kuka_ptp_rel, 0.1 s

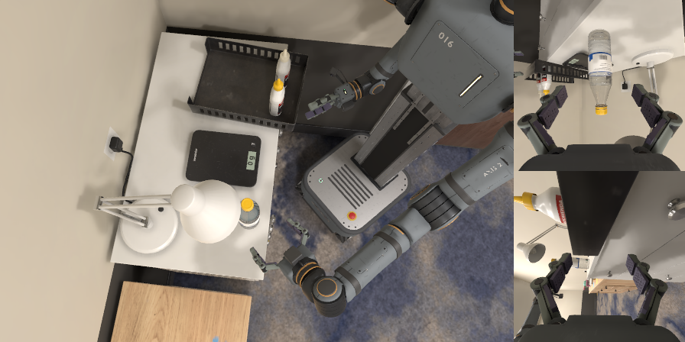R joints -59 -9 101 10 44 -109, 244 -231 962, 97 -24 -11, -14 -12 -98, 92. L joints 41 -2 58 54 -94 97, 613 14 1108, 0 -82 -57, 100 0 1, 106. Torso joints 902. Camera 721 95 2077, -19 -23 -95, -78 62 0

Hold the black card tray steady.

R: PTP_REL {A1 0.10, A2 0.12, A3 0.00, A4 0.80, A5 1.06, A6 1.60}
L: PTP_REL {A1 0.23, A2 -0.41, A3 -0.57, A4 -0.44, A5 0.24, A6 -0.05}
